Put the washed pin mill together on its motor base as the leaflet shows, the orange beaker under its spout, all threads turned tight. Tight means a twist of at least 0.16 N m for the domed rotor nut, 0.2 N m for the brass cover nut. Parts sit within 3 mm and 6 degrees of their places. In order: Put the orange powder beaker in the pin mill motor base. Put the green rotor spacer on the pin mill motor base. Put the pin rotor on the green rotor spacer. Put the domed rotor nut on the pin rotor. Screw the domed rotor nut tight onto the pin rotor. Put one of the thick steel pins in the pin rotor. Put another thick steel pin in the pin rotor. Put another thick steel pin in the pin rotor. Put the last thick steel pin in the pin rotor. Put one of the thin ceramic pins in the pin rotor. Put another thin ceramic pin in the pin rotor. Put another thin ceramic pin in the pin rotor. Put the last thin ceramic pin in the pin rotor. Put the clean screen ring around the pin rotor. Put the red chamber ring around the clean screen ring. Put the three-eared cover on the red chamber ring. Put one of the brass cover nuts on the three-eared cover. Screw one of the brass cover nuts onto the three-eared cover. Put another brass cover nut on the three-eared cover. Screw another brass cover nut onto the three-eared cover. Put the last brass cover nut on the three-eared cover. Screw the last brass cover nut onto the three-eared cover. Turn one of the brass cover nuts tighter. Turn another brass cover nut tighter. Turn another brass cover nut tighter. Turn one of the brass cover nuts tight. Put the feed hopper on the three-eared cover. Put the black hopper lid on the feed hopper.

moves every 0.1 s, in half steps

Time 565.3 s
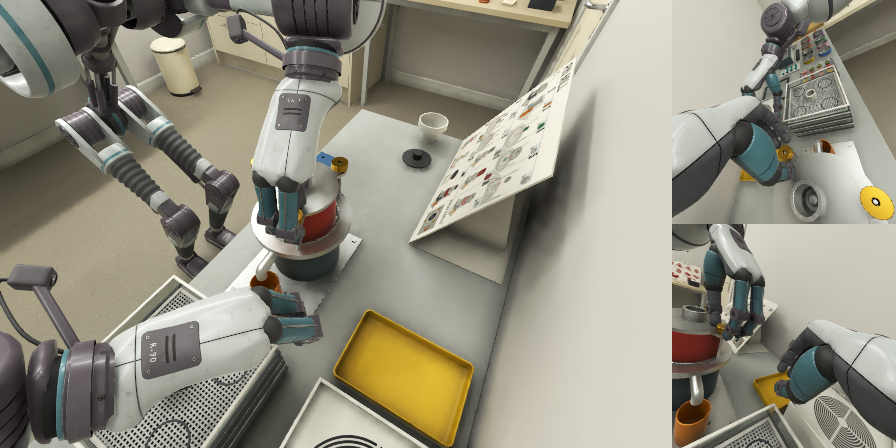C550 R481590283536587533589458516015t521540653i530576654m506575654e333544290 L483579321501600500507500600035t521470653i534414655m509414654e499554455

L497500499498416501500
L498500501498416501500e494458492
L497498499497414499500
L497498499499424498500
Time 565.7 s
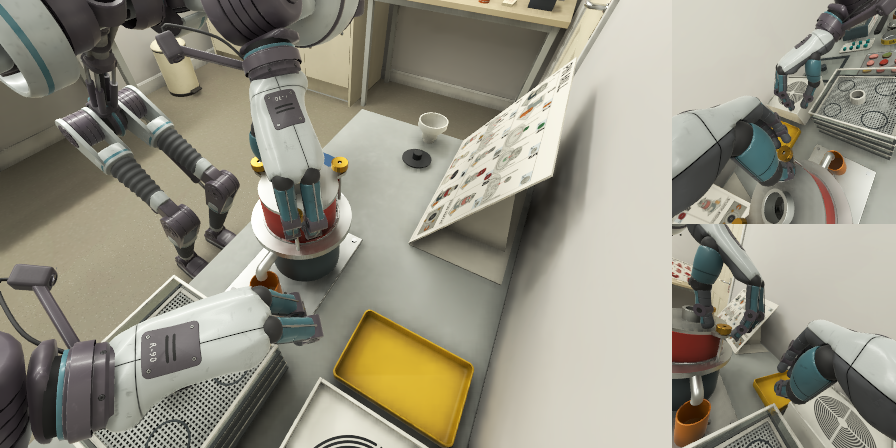C550 R482590283536587533589458516015t521540653i530576654m506575654e333544290 L483579321499600499456500590035t521470653i534414655m509414654e498546454

L497500499501440497500t500499500i500501500e481470467
L499500498501464497500t500496500i500505500m500503500
L500498500501488497500t500495500i500506500m500505500
L501500502502502499500t500495500i500506500
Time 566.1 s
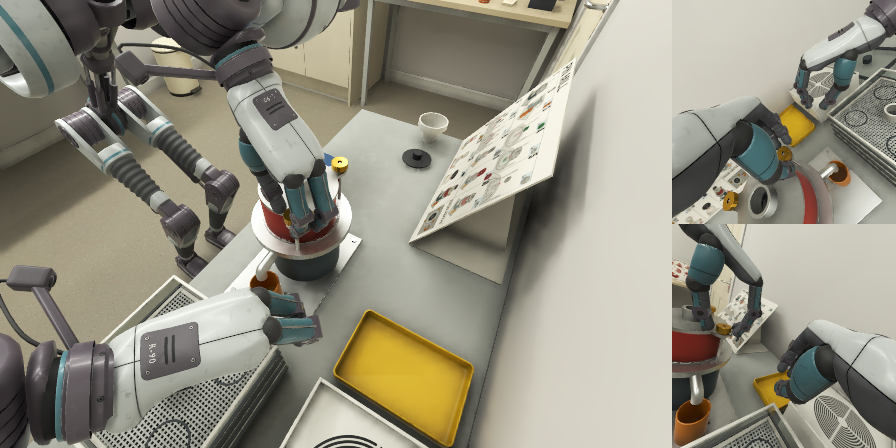C550 R481590283536587533589458516015t521540653i530576654m506575654e333544290 L482579321501600499426501568029t521467653i534418655m509417654e495542449

L503500501500506500500t500496500i500506500m500505500
L500500500500508500500t500496500i500506500m500505500
L500500500500508500500t500496500i500506500m500505500
Lt500499500i500502500m500501500
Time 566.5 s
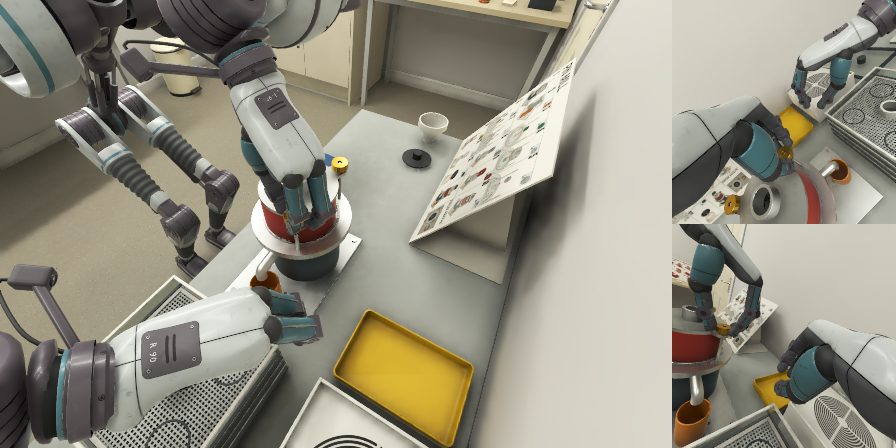C550 R482590283536587533589458516015t521540653i530576654m506575654e333544290 L483578321501600499430501571019t521463654i534425655m509422655e496543450

Lt501485496i498508497m499506497
Lt503471489i497514494m499512494
Lt504463484i497518492m499517492
Li497518493
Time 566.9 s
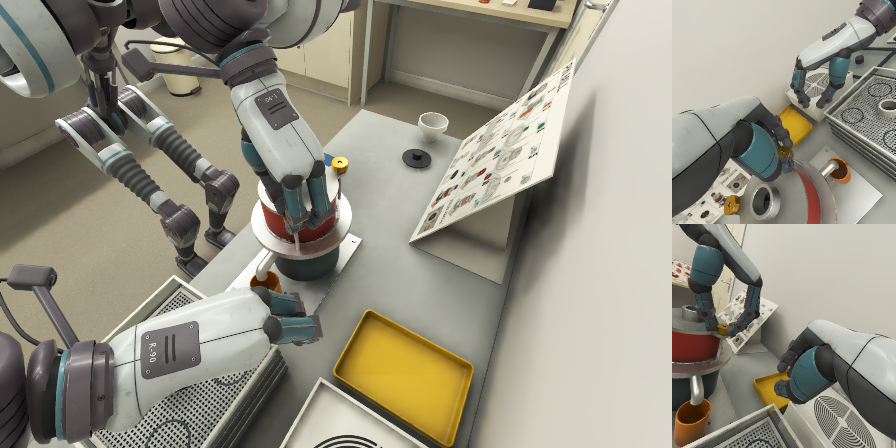C550 R481590283536587533589458516015t521540653i530576654m506575654e333544290 L483579321501600499430501572014t522460653i534426654m508424653e496543451

L499498498500508500500i497519493
L501498497500520500500
L501498497500536500500
L499498498500550500500
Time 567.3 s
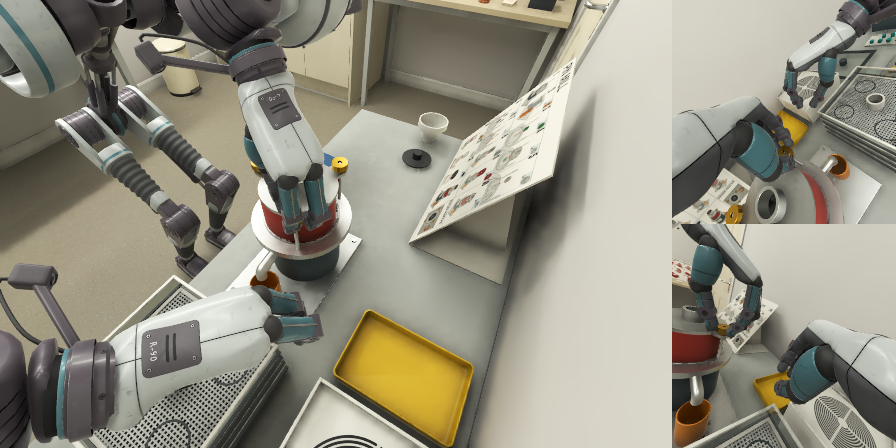C550 R482590284536587533589458516015t521540653i530576654m506575654e333544290 L483579321501600500444501583014t525460653i535426655m508425653e497545453

L499500498500560500500
L499500498498564501500
L497498499498554501500t496465485i495521491m500513494
L502500499500538500500i495517493
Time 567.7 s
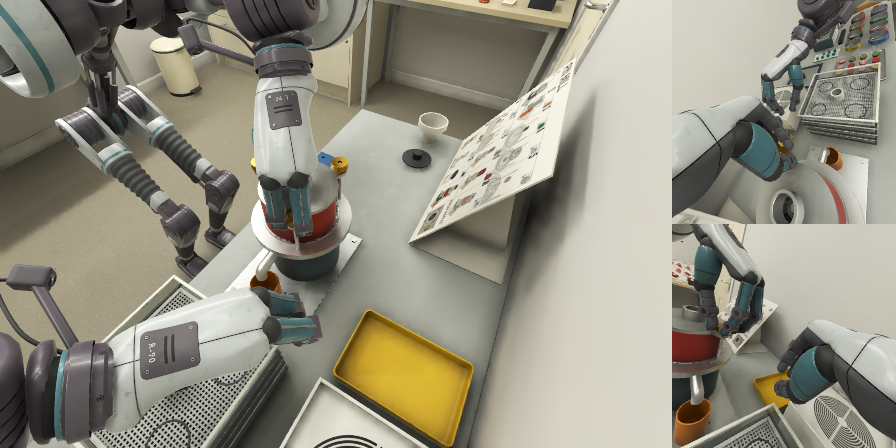C550 R481590283536587533589458516015t521540653i530576654m506575654e333544290 L482579321501600499477501597010t528458652i535431653m508424653e499551456

L504498500500526500500t495467486i496513495m500516493
L504498500500522500500
L504500500501522502500t493468486
L504500500501522502500
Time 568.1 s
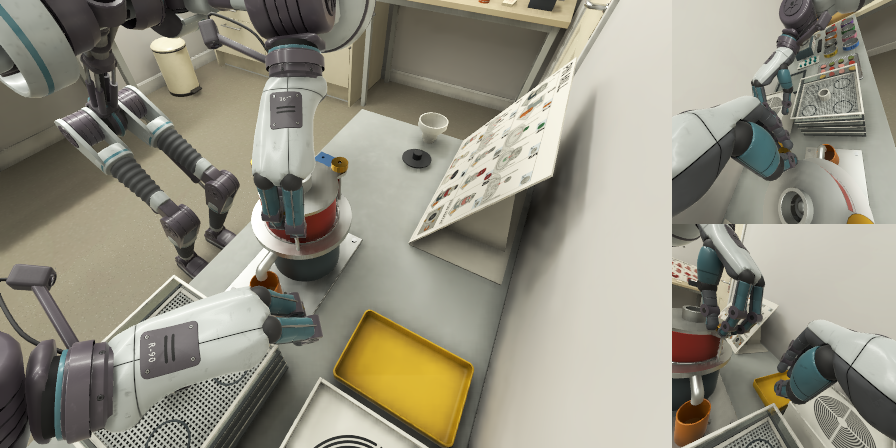C550 R481590283536587533589458516015t521540653i530576654m506575654e333544290 L482579321500600499496501600010t530457652i533429654m508424654e499553456

L504500500500532500500t490468486i497515494
L500500500500498500500
Lt487469486i498514494
Lt488474488i499509496
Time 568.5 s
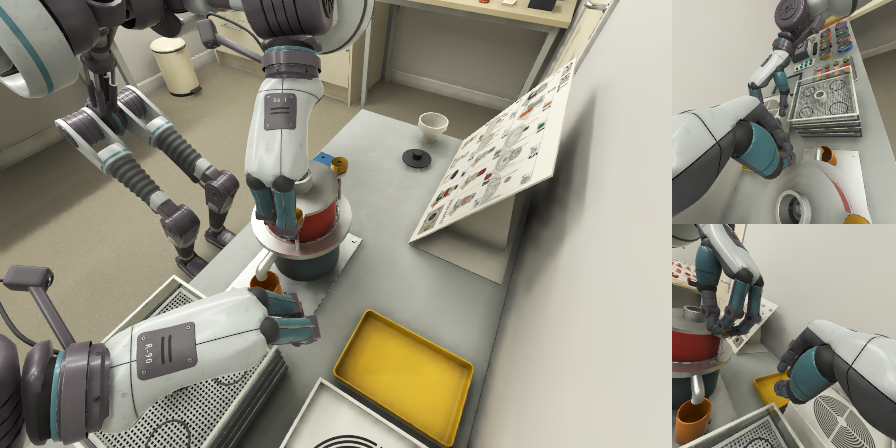C550 R481589283536587533589457516015t521540653i530576654m506575654e333544290 L480579320500600499498501600001t529452651i532437651m509424654e499554456

Lt489473488i499510496m499519492
hold
L503502501500500500500
Lt487473487
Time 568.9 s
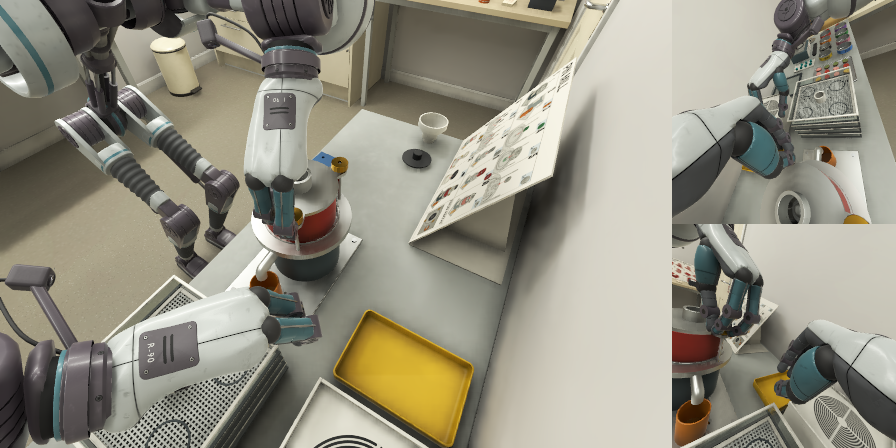C550 R481590283536587533589458516015t521540653i530576654m506575654e333544290 L480579320500600498499502600001t528452651i533438651m510424654e499555456

Lt488472487i497510496m497521491
hold
Lt496476490i498509496m498519492
L514500503502496499500t495488496i500504498m500508497
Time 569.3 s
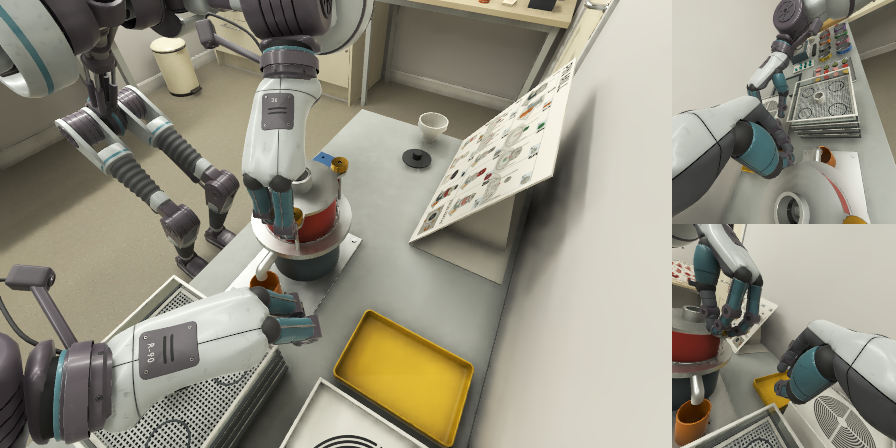C550 R481590283536587533589458516015t521540653i530576654m506575654e333544290 L480579320500600498499502600001t527453651i532438652m509424655e499555456

L519500505502492499500t501500500i501500500m501500500
L519500505502490499500t499501500i500498500m501499500
L517502504500490500500t498501499i500498500
L512502502500492500500m500500499
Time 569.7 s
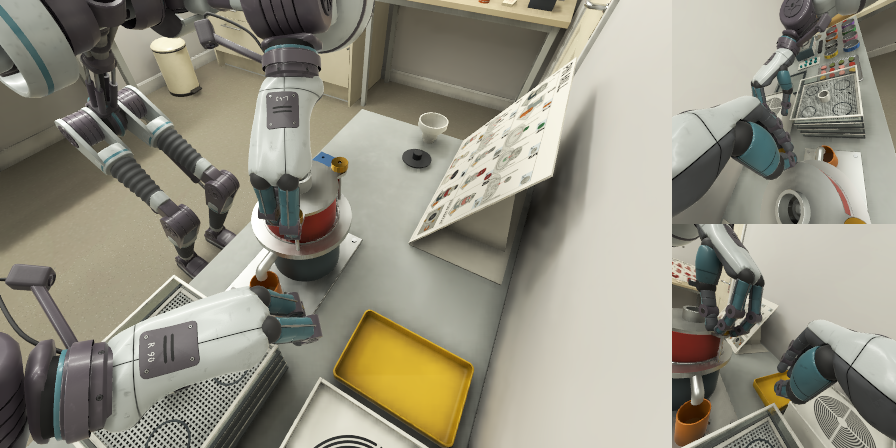C550 R481590283536587533589458516015t521540653i530576654m506575654e333544290 L481579321500600498493502600007t530456652i533436652m510421655e499554456

L510502502502492499500t497500500i500499500m500499499
L510500502502492499500t495505500i500492500m500496499
L510500502500492500500t492511501i502483501m499492499
L510500502500492500500t491516501i501479502m499490499
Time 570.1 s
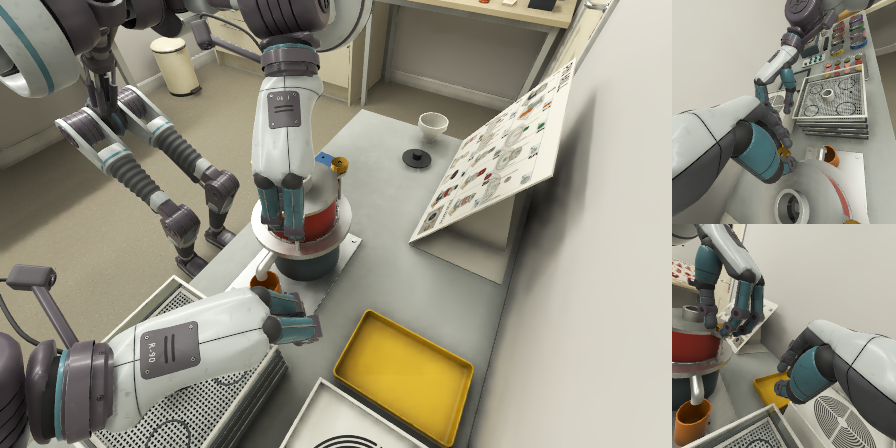C550 R481590283536587533589458516015t521540653i530576654m506575654e333544290 L482578321500600499489501599019t527462652i534427652m510417654e499554456

L506502499500492500500t491514501i500483502m499495500
L500500500500492500500t497506500i499494501m500500501
L497500499500492500500t501499501m500503501
L500500500t502497500i500502500m500502500
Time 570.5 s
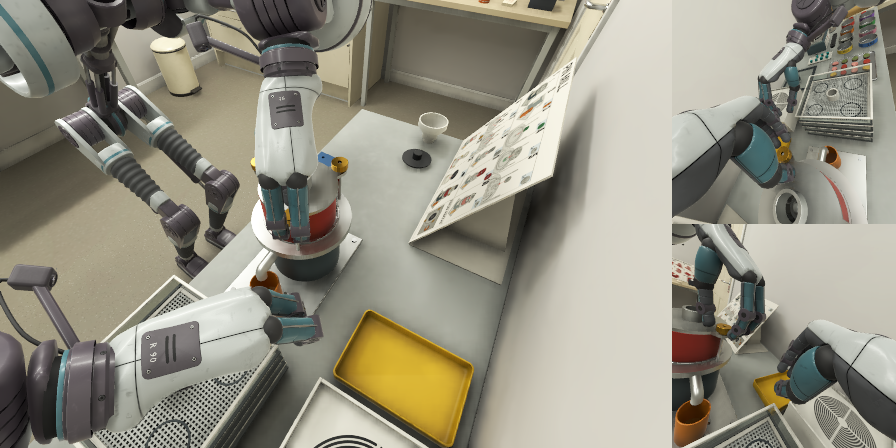C550 R481590283536587533589458516015t521540653i530576654m506575654e333544290 L482579321500600499483501599038t520472653i534413654m509413655e499553456

hold
Lt501499500
hold
Lt500501500m500499500
L502498499
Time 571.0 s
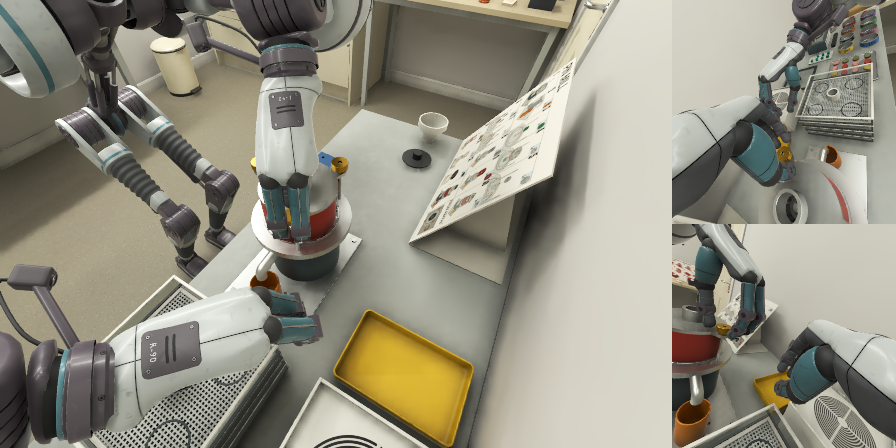C550 R481590283536587533589458516015t521540653i530576654m506575654e333544290 L482579321500600499483501599036t521470653i534414654m509413654e499553456

L504496500
L503496501501490497500
L501500502501478497500
L498500501500454500500t500499500e496474495
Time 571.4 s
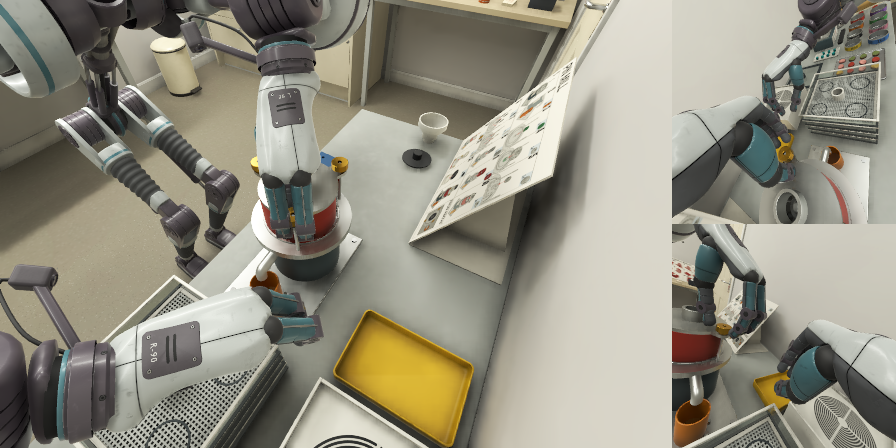C550 R482590283536587533589458516015t521540653i530576654m506575654e333544290 L483578321501600499478501598038t521471653i534414654m509413654e499552456

L499500498500428500500
L497496499500412500500
L497500497500408500500m500501500e471464441
L498500496501418497500
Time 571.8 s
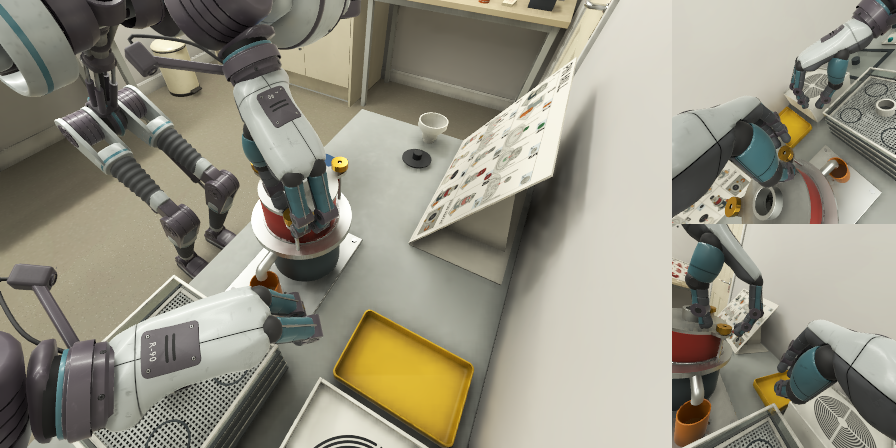C550 R481590283536587533589458516015t521540653i530576654m506575654e333544290 L483578321500600499426500568037t521470653i534414654m509413654e495545449

L499500498501436497500
L500498500501462497500e480482467
L498500501501484497500
hold
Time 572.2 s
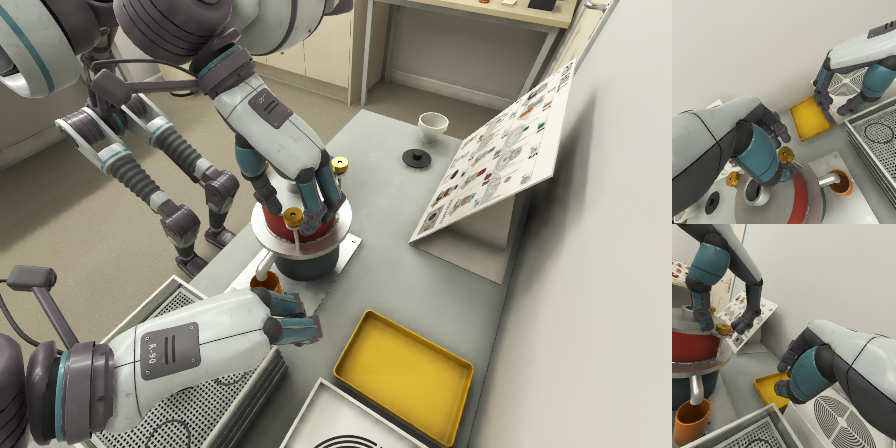C550 R481590283536587533589458516015t521540653i530576654m506575654e333544290 L483578321501600499409501541036t521470653i534414654m509414654e491541442

L500500500
hold
hold
L500500500500502500500t500499500i500501500m500502500
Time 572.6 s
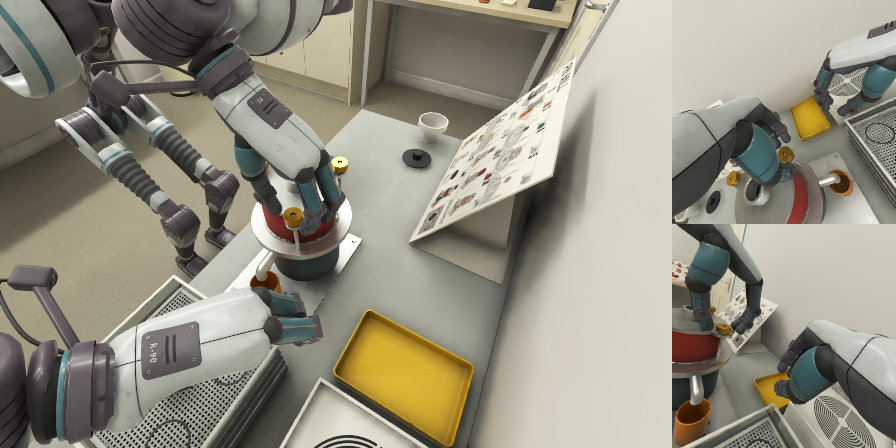C550 R482590283536587533589458516015t521540653i530576654m506575654e333544290 L483578321501600500409501541036t521470653i534414654m509414654e491541442

L500500500500504500500t500496500i500504500m500505500
L500500500500506500500t500496500m500505500
L500500500500508500500t500496500i500504500m500505500
L500500500500506500500t500496500i500504500m500505500
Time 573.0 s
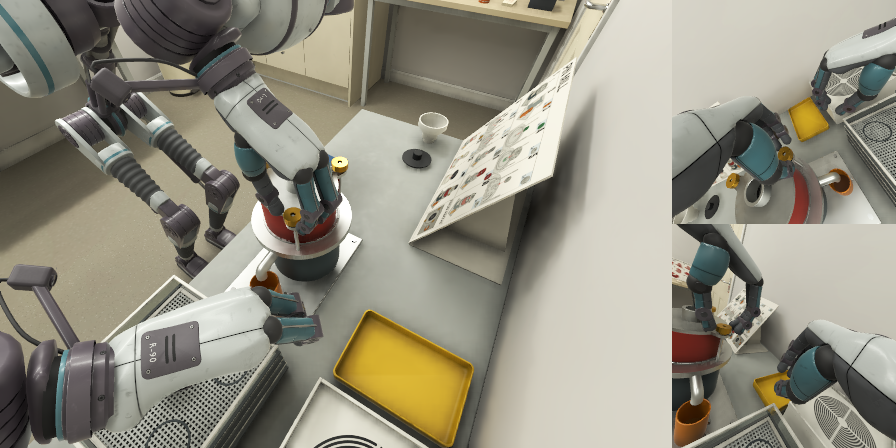C550 R481590283536587533589458516015t521540653i530576654m506575654e333544290 L483578321501600500411501545027t521466653i534418654m509419654e492542443

L500500500500506500500i500504500m500505500
Lt500497500i500504500m500505500
Lt500501500i500504500m500501500
Li500504500
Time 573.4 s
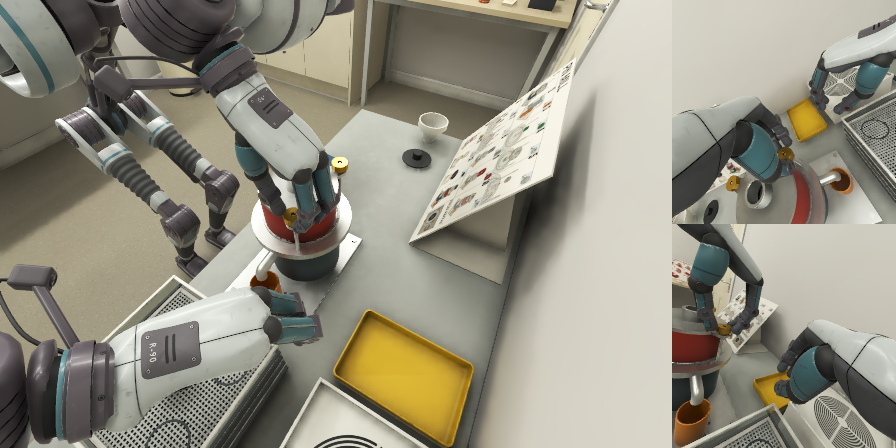C550 R481590283536587533589458516015t521540653i530576654m506575654e333544290 L483578321502600500412502547021t521465653i534423654m509423655e492542443

Li500504500
Lt501493498i499502499m500505498
Lt502479494i498508497m499511496
L498500501t503469489i498513495m499515493
L498500501t503475492i498511496m499513494
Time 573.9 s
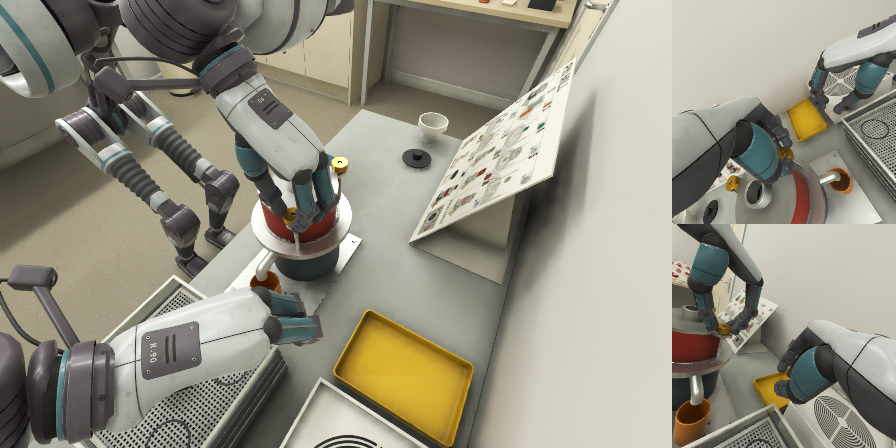C550 R482590283536587533589458516015t521540653i530576654m506575654e333544290 L483578321501600500412501548016t521462652i534425654m509425654e492542443

Lt503473491i498512496m499514494
Lt504469489i497514495m499516493
Lt504466486i497515494m499518491
hold
L500500500500506500500
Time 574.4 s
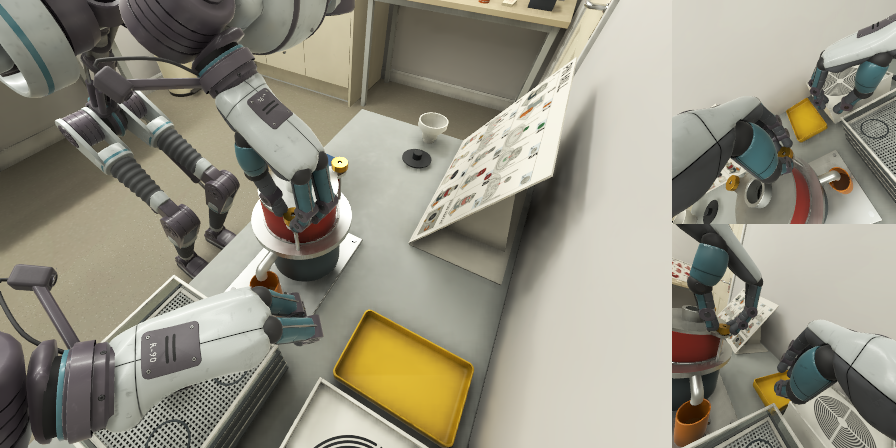C550 R482590283536587533589458516015t521540653i530576654m506575654e333544290 L483578321502600500412502548015t521461652i534426654m510424654e492542443

L500500500500516500500
L500500500501524502500
L500500500501528502500t502473490i498513495m498515493
L500500500500530500500t501478493i498511497m498513495e513502525
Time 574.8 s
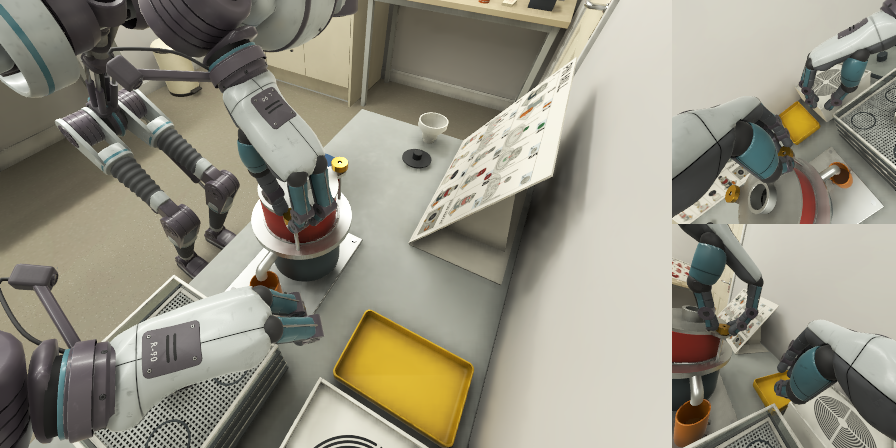C550 R482590284536587533589458516015t521540653i530576654m506575654e333544290 L483578321501600500421501561015t523460652i534425654m509425654e494544447

L499500498500530500500
L499500498500528500500t499476492i498511496m500512495
L500500500498528501500t499472489i498513494m500514493
L500500500498522501500t499469487i497515494m500515492
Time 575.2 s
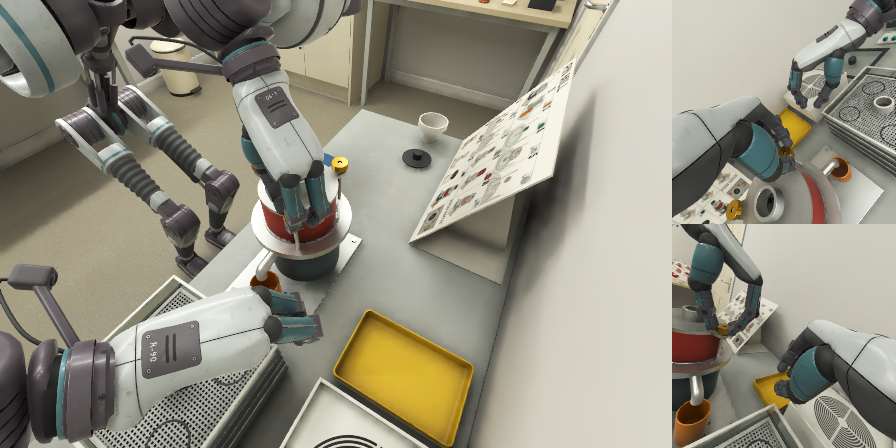C550 R482590283536587533589458516015t521540653i530576654m506575654e333544290 L483578321502600499436501577014t525460652i534425654m508427654e496545451

Lt499467486i497516494m500515492
L499498498500504500500t498468487
Lt497468487m500515493
hold
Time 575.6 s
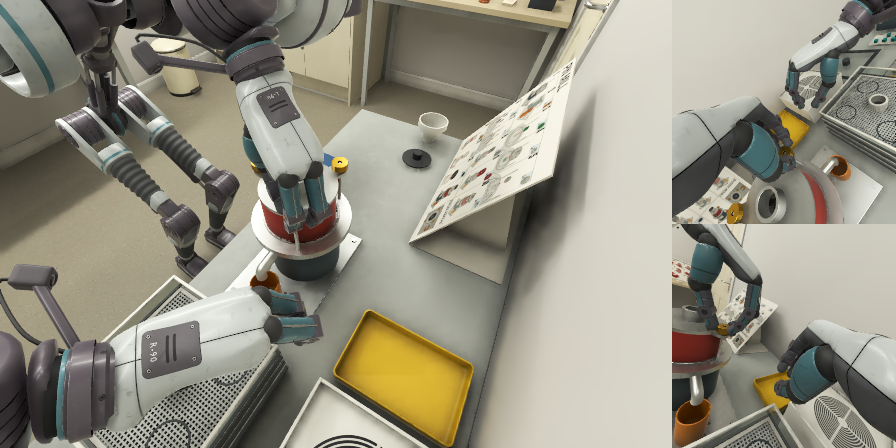C550 R482590283536587533589458516015t521540653i530576654m506575654e333544290 L483578321501600499439501579013t525460652i534425654m508427654e497546452

L498498496500504500500
L499498498500512500500
L499498498500518500500
L499498498500520500500t495468487
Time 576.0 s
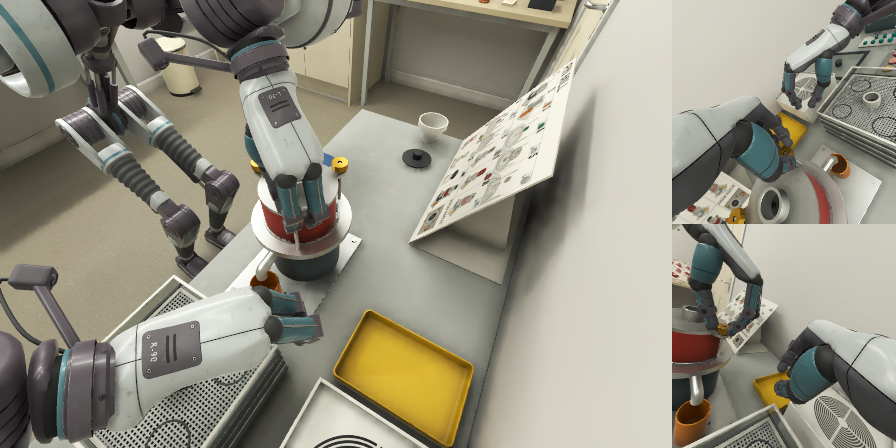C550 R482590283536587533589458516015t521540653i530576654m506575654e333544290 L483578321502600500444501583013t526460652i534425654m507427654e497547453

L499498498499522503500
L499498498498522501500
L498498496500516500500t493468486m501513493
L497498497500510500500
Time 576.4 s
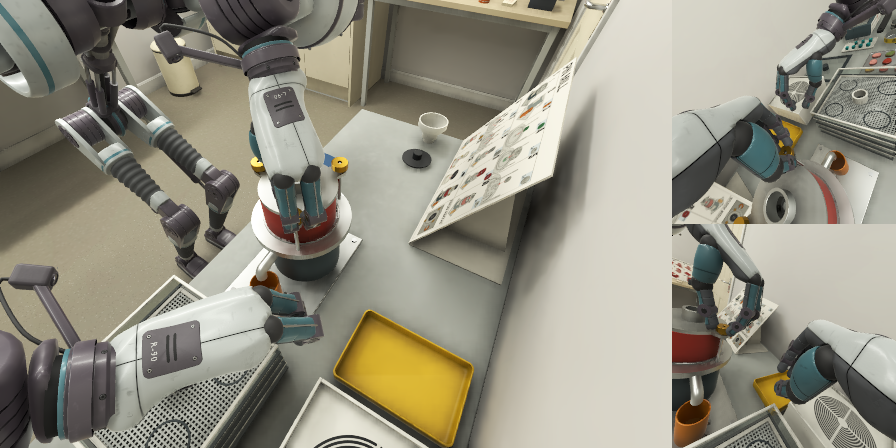C550 R482590284536588533589458516015t521540653i530576654m506575654e333544290 L483578321501600499455501589013t528460652i534424654m508429653e498549455

L499500498500500500500t491468486m500512494
L497500499
hold
Lt490468486
L499500498
Lt496472489i497516494m500511494
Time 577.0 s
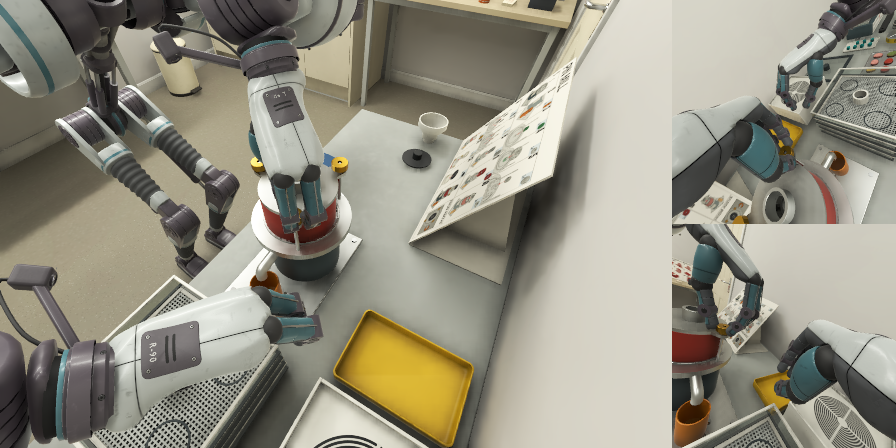C550 R482590283536587533589458516015t521540653i530576654m506575654e333544290 L483578321501600499454501589013t527460652i534424654m507428653e498549455

L499500498500498500500t495487496i499507498m501505498
L499500498500494500500t499500500i500499500m501500500
L499500498500492500500t500501500m500499500
L499500498502492499500
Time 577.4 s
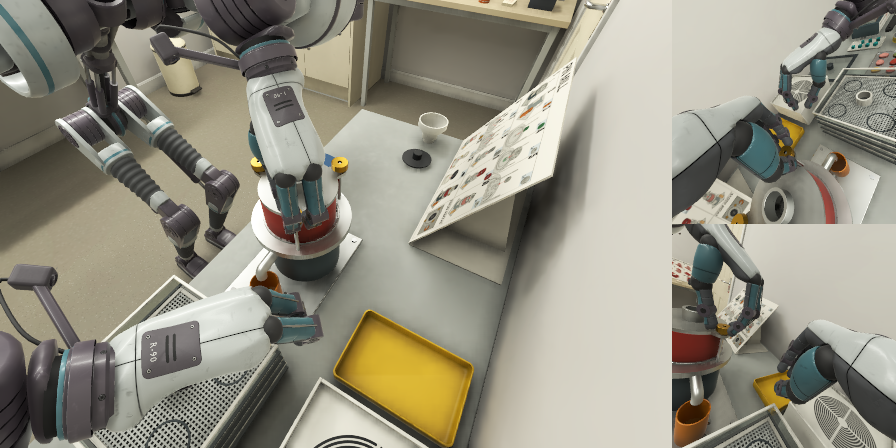C550 R482590283536587533589458516015t521540653i530576654m506575654e333544290 L483578321501600499450502587017t528462653i535422654m508428654e498548455

L497500499502490499500t499500500i500499500m500499500
L497500499500490500500t499501500i500498500m500498500
L499500498500490500500t498505500i500494500m500492500
L500500500500490500500t496509500i499492500m501486500
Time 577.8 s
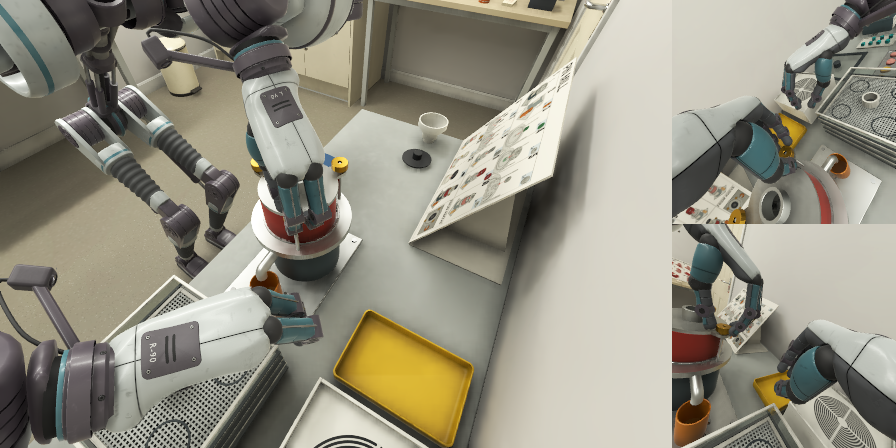C550 R482590283536587533589458516015t521540653i530576654m506575654e333544290 L483578321501600499444501583022t527465653i535420654m507424654e497548453

L500500500500490500500t496507500i499494500m502486500
L500500500500490500500t497503500m501494500
L500500500500488500500t498500500
L500500500500488500500m500502500
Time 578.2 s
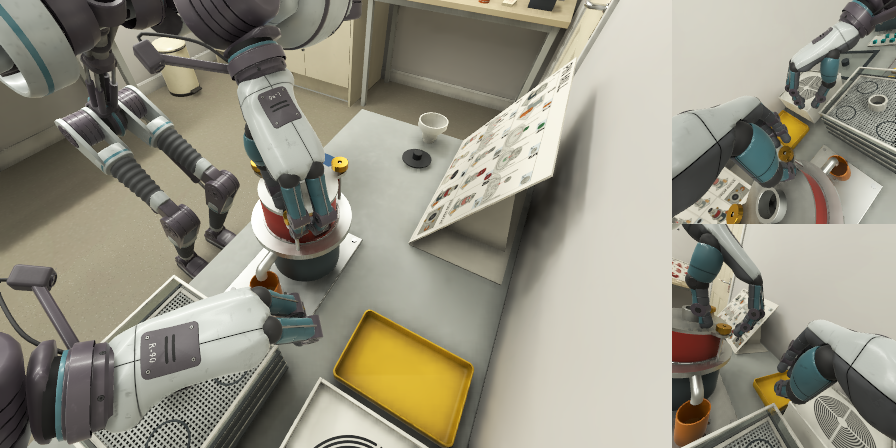C550 R481590283536587533589458516015t521540653i530576654m506575654e333544290 L483578321501600499438501578037t522471653i534414654m509412654e497547452

L500500500m500501501
hold
hold
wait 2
L502500499
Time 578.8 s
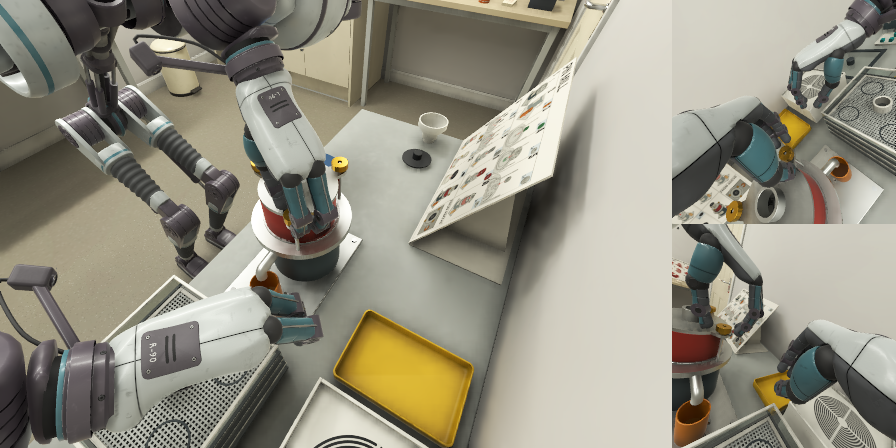C550 R481590283536587533589458516015t521540653i530576654m506575654e333544290 L483578321501600499436501577037t522471653i534414654m509413655e497547451

L503500501
hold
hold
hold
L500486500e498482501
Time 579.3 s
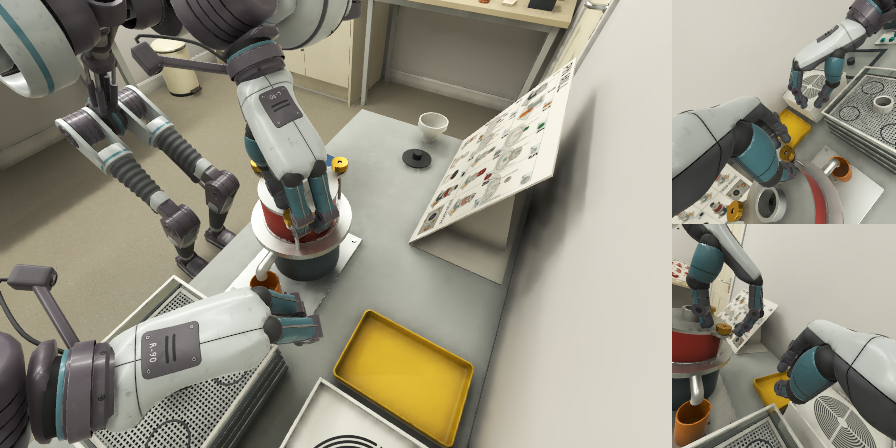C550 R481590283536587533589458516015t521540653i530576654m506575654e333544290 L483578321501600499436501577037t522471653i534414654m509413655e497547452

L501472502t500502500i500497500m500498500e498476501
L509462516t500506500i500494500m500494500
L519466535t500509500i500491500m500491500
L537466561500498500500t500511500i500490500m500490500
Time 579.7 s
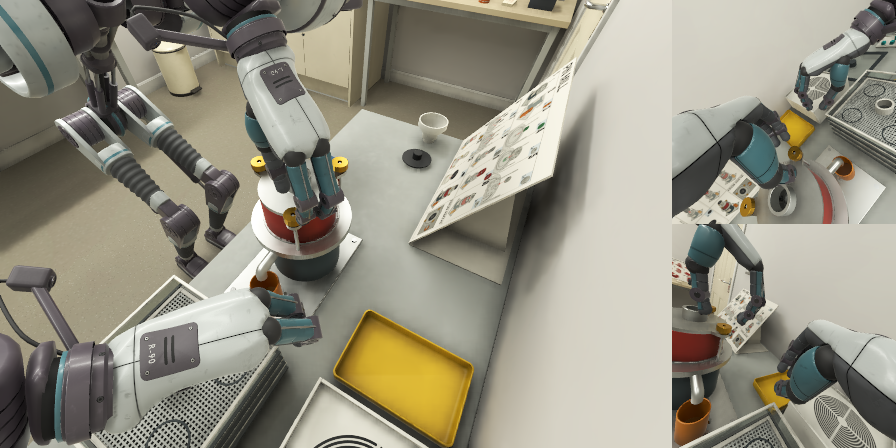C550 R481590283536587533589458516015t521540653i530576654m506575654e333544290 L485572325501600499436501577048t522476653i534408654m509407655e498543455

L548476582t500511500i500489500m500490500e528496577
L557490593t500511500i500489500m500489500e531502593
L560498594t500511500i500489500m500489500e529510599
L560508594t500511500i500490500m500489500e525518600
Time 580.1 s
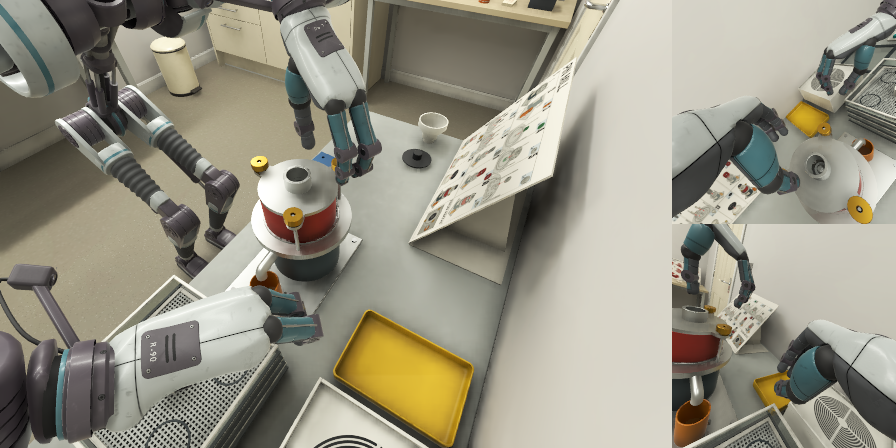C550 R482590284536587533589458516015t521540653i530576654m506575654e333544290 L496568343501600499435502576076t522490653i534393655m509394655e504543473

L561516592t500511500i500490500m500490500e520516598
L562522589t500507500
L562526589i500497500
L561530587
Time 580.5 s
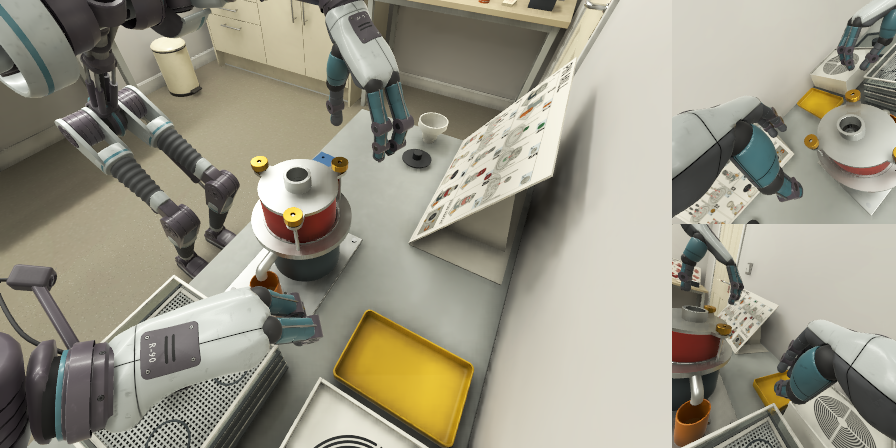C550 R481590283536587533589458516015t521540653i530576654m506575654e333544290 L509573362501600499435502576096t521500653i534384655m509384655e507548494

L561530587e502522592
L561534587e498518592
L558534586e494520589
L560536585e491524586
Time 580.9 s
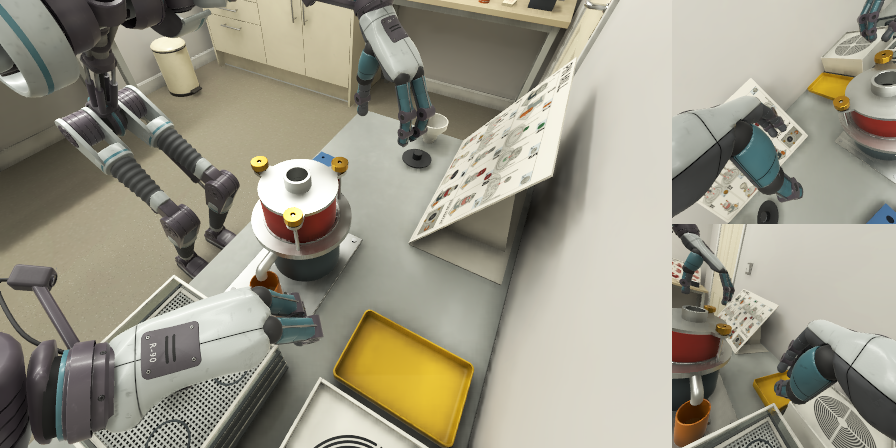C550 R481590283536587533589458516015t521540653i530576654m506575654e333544290 L522579380501600499435501576096t521500653i534384655m509384655e507553513

L560538585e488524583
L562536585e485522578
L560538585e483522577
L562538585e480518576
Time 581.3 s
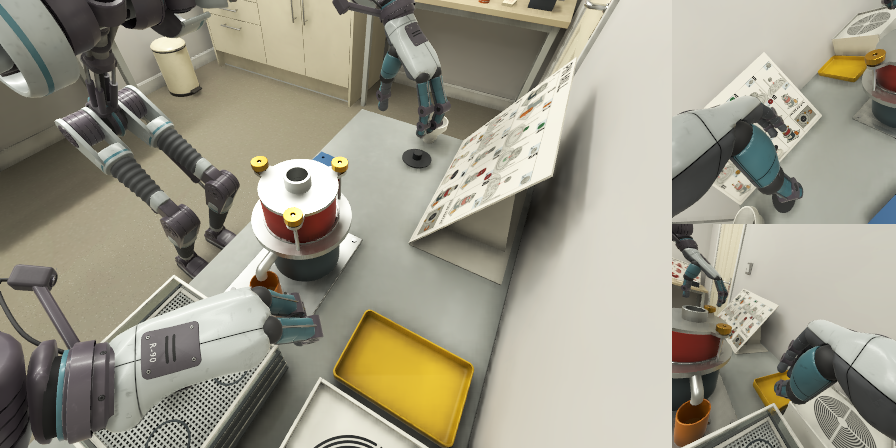C550 R481590283536587533589458516015t521540653i530576654m506575654e333544290 L535587398501600499435501576096t521500653i534384655m509384655e504558531

L562536585e477516575
L562536585e477514568
L560534585e476514562
L561534587e475514558
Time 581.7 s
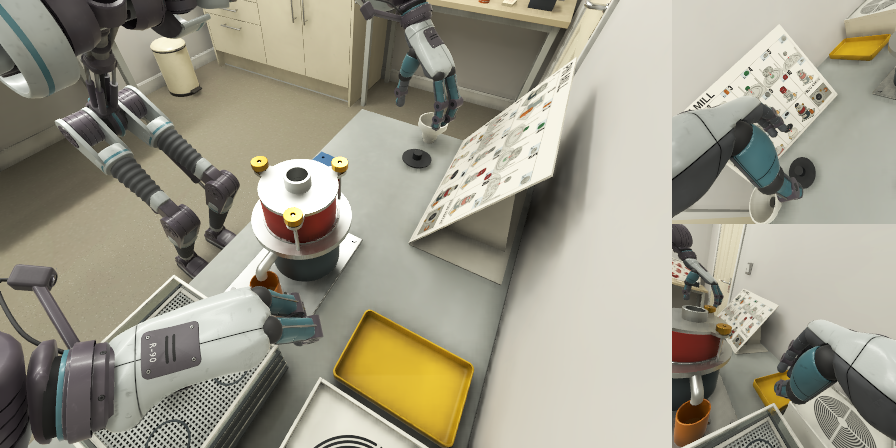C550 R481590283536587533589458516015t521540653i530576654m506575654e333544290 L546594414501600499435501576096t521500653i534384655m509384655e499562546

L563528586e475508554
L558526580501498502500e478502546
L552522571
L541514556
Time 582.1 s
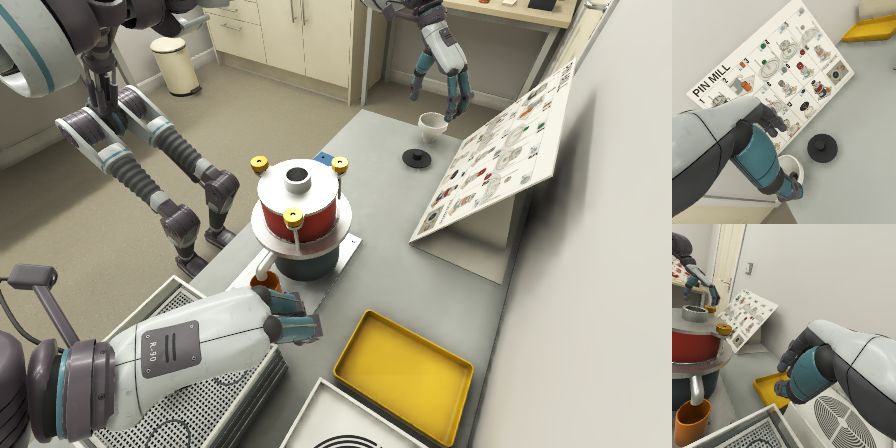C550 R481590284536587533589458516015t521540653i530576654m506575654e333544290 L558600431500600499435500576096t521500653i534384655m509384655e494563556

L530510544
L515506524
hold
hold
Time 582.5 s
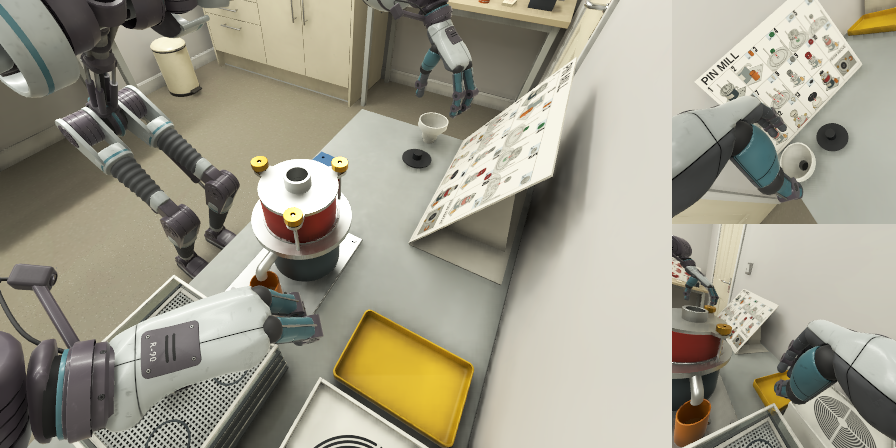C550 R481590283536587533589458516015t521540653i530576654m506575654e333544290 L564602439500600499435500576096t521500653i534384655m509384655e493563559

hold
hold
L504514498
L505530496
